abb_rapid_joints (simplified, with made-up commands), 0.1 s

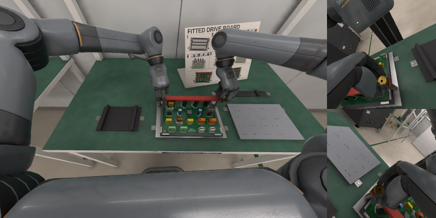R joints 78 77 -75 111 120 -113 -140, 444 -293 84, 1 0 -100, -97 -22 0, 19, tips 16 29 123, 25 66 125, 6 63 124, -13 40 64. L joints 102 40 -108 77 -31 85 56, 463 6 84, 1 0 -100, 96 29 0, 19, tips 17 -30 123, 25 -66 125, 6 -65 124, -13 -40 64. Torso joints 545. Base. Head -3 56. Camera 121 -3 475, 56 -3 -83, -5 -100 0
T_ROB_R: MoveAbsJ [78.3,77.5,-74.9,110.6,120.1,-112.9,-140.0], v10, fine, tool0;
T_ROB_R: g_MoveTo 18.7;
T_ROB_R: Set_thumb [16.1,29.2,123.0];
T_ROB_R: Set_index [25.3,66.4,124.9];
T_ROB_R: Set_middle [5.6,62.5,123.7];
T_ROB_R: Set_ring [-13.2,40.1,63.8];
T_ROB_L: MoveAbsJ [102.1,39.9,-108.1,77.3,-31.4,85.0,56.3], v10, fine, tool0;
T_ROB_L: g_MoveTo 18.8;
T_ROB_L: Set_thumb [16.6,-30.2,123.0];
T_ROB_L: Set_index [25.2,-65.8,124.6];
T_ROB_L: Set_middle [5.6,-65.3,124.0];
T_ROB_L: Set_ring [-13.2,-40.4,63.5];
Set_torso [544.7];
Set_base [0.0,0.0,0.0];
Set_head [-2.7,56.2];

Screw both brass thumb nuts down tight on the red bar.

T_ROB_R: MoveAbsJ [78.2,77.5,-74.9,110.5,120.0,-112.8,-140.3], v10, fine, tool0;
T_ROB_R: g_MoveTo 3.6;
T_ROB_R: Set_thumb [19.3,50.7,115.5];
T_ROB_R: Set_index [24.3,51.4,119.8];
T_ROB_R: Set_middle [5.6,53.7,120.1];
T_ROB_R: Set_ring [-13.1,40.1,61.6];
T_ROB_L: MoveAbsJ [102.2,39.5,-108.1,77.0,-31.5,85.3,55.9], v20, fine, tool0;
T_ROB_L: g_MoveTo 4.2;
T_ROB_L: Set_thumb [21.3,-61.6,110.2];
T_ROB_L: Set_index [24.3,-49.7,119.1];
T_ROB_L: Set_middle [5.6,-50.2,117.4];
T_ROB_L: Set_ring [-13.2,-40.4,61.2];
